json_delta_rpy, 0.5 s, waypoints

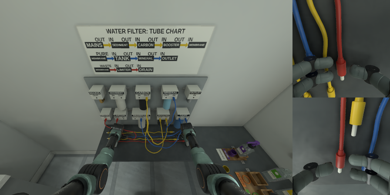R 535 -334 15, 7 -21 -98, 99 11 5, 22, tips 0 -20 130, 12 19 131, -12 19 130. L 531 251 9, 6 21 -98, -99 11 -4, 22, tips 0 20 129, 12 -19 130, -12 -19 130. Base. Head 0 41. Camera 139 0 861, 75 0 -66, 0 -100 0

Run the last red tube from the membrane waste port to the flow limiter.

{"right": {"position": {"x": -4.9, "y": 9.5, "z": -11.8}, "rotation": {"roll": -0.2, "pitch": 0.0, "yaw": 0.0}, "grip": 0.18, "thumb": {"thumb_x": 0.0, "thumb_y": -0.2, "thumb_z": 0.0}, "index": {"index_x": 0.0, "index_y": 0.7, "index_z": 0.2}, "middle": {"middle_x": 0.0, "middle_y": -0.1, "middle_z": 0.0}}, "left": {"position": {"x": -19.6, "y": -4.7, "z": -8.5}, "rotation": {"roll": 0.5, "pitch": 0.0, "yaw": -0.1}, "thumb": {"thumb_x": 0.0, "thumb_y": -0.1, "thumb_z": 0.0}, "index": {"index_x": 0.0, "index_y": -0.1, "index_z": 0.3}, "middle": {"middle_x": 0.0, "middle_y": -0.6, "middle_z": 0.0}}, "head": {"pan": 0.0, "tilt": 0.1}}
